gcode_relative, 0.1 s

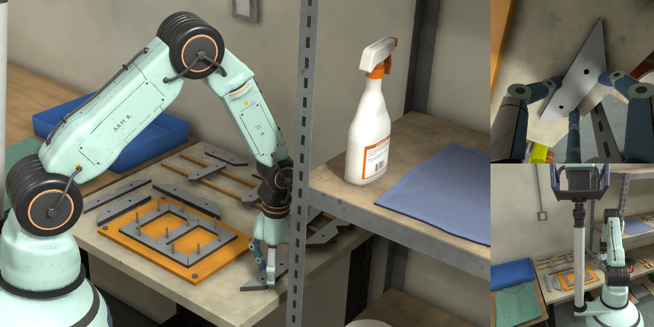R 444 -12 17, -1 2 -100, 43 -90 -2, 61, tips 0 -25 148, 38 25 147, -37 25 147. Base. Camera -281 -1295 1059, 40 79 -47, 89 -45 1

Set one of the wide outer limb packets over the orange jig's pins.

G91 G1 X-0.1 Y0.1 Z2.1 A0.0 B0.0 C0.0 S45.9
